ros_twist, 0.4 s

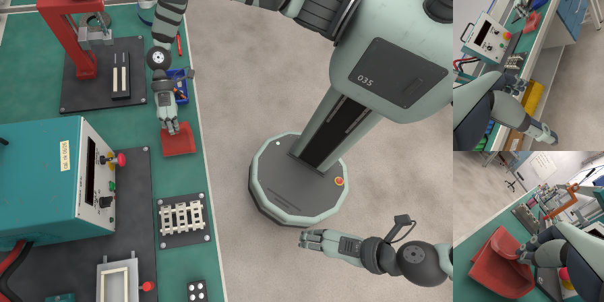R 397 -414 52, 22 22 -95, 69 65 31, 0, tips 11 35 105, 20 39 105, 6 45 106, -8 36 47. L 446 90 121, 0 -1 -100, -26 96 -1, 81, tips 13 10 103, 18 -89 104, 3 -89 105, -11 -90 102. Camera 637 -78 760, -35 -22 -91, -58 81 3

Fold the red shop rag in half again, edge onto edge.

right_twist: {linear: {x: -0.011, y: -0.010, z: -0.026}, angular: {x: 0.02, y: -0.05, z: -0.01}}
right_gripper: {position: 0.000}
right_thumb: {thumb_x: -0.002, thumb_y: -0.003, thumb_z: 0.000}
right_index: {index_x: 0.000, index_y: 0.000, index_z: 0.000}
right_middle: {middle_x: 0.000, middle_y: 0.000, middle_z: 0.000}
right_ring: {ring_x: 0.000, ring_y: 0.000, ring_z: 0.000}
left_twist: {linear: {x: 0.000, y: 0.000, z: 0.000}, angular: {x: 0.00, y: 0.00, z: 0.00}}
left_gripper: {position: 0.081}
left_thumb: {thumb_x: 0.000, thumb_y: 0.000, thumb_z: 0.000}
left_index: {index_x: 0.000, index_y: 0.000, index_z: 0.000}
left_middle: {middle_x: 0.000, middle_y: 0.000, middle_z: 0.000}
left_ring: {ring_x: 0.000, ring_y: 0.000, ring_z: 0.000}
